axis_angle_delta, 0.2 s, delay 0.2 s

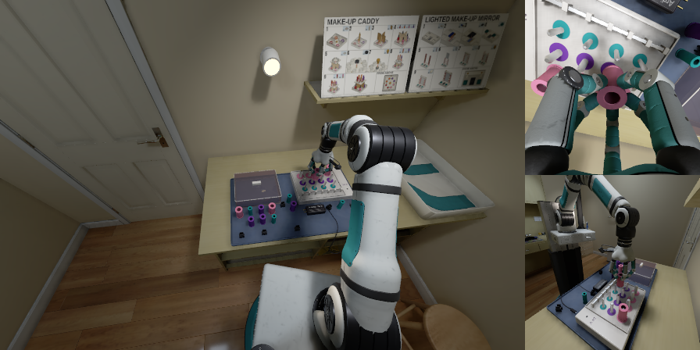R 685 6 174, 0 0 -100, 28 96 0, 30, tips 0 -24 146, 22 -7 146, 13 19 146, -14 19 146, -23 -8 146. Base. Camera 20 199 868, 64 10 -76, 16 -99 0

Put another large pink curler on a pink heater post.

position: 7.3 -3.0 0.0; rotation: 0.06 -0.14 -0.99 2.9; gripper: 1.5; thumb: 0.0 1.2 -0.6; index: -1.8 0.6 -1.0; middle: -1.1 -1.6 -1.0; ring: 1.2 -1.6 -1.0; little: 1.6 0.6 -0.9
